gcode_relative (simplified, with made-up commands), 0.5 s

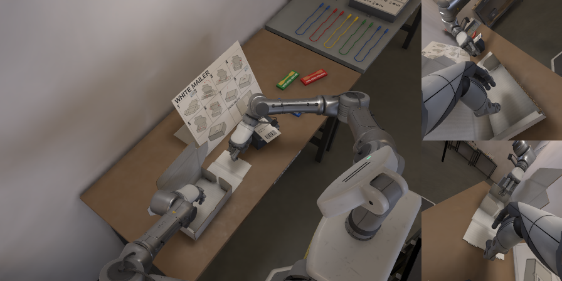R 554 -260 52, 2 19 -98, 7 98 19, 18, tips 16 27 122, 17 75 123, 7 47 80, -11 43 71. L 565 34 82, 9 0 -100, 7 100 1, 42, tips 14 -22 134, 26 -81 135, 7 -81 135, -11 -43 71. Base. Camera 96 428 1376, 37 -43 -82, -81 -58 -7

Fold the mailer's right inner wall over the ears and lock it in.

T1 G91 G1 X0.1 Y-3.5 Z-3.7
T2 G91 G1 X-0.3 Y-6.1 Z-61.2 A0.0 B0.0 C0.0 S62.0
T2 M100 (thumb) -0.9 5.7 0.0
T2 M100 (index) 0.4 -5.9 0.0
T2 M100 (middle) -0.1 -5.7 -0.7
